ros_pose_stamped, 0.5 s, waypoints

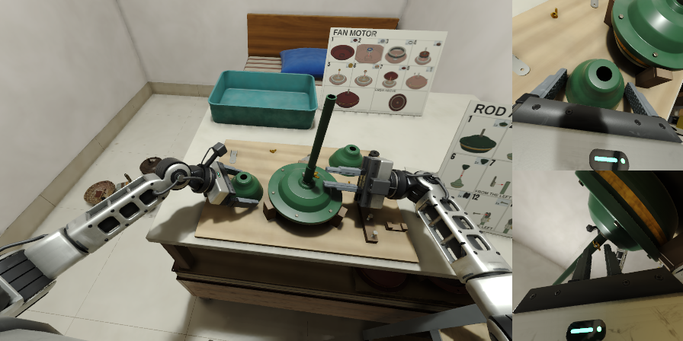R 454 -114 130, -2 100 3, -57 1 -82, 24. L 467 93 33, 40 -65 -64, -85 -52 0, 106. Base. Head 8 49. Camera 117 11 513, 65 10 -75, 15 -99 0
right_pose: {position: {x: 0.4540, y: -0.1138, z: 0.1296}, orientation: {x: -0.667, y: 0.202, z: 0.222, w: 0.682}}
right_gripper: {position: 0.0239}
left_pose: {position: {x: 0.4669, y: 0.0935, z: 0.0328}, orientation: {x: 0.791, y: -0.441, z: 0.369, w: 0.207}}
left_gripper: {position: 0.1060}
base: {forward: 0.0000, left: 0.0000, turn_left: 0.000}
head: {pan: 0.146, tilt: 0.851}

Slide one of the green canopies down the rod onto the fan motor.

right_pose: {position: {x: 0.4258, y: -0.1193, z: 0.1362}, orientation: {x: -0.666, y: 0.205, z: 0.221, w: 0.683}}
left_pose: {position: {x: 0.4668, y: 0.0934, z: 0.0519}, orientation: {x: 0.791, y: -0.442, z: 0.368, w: 0.208}}
left_gripper: {position: 0.0983}
head: {pan: 0.144, tilt: 0.850}
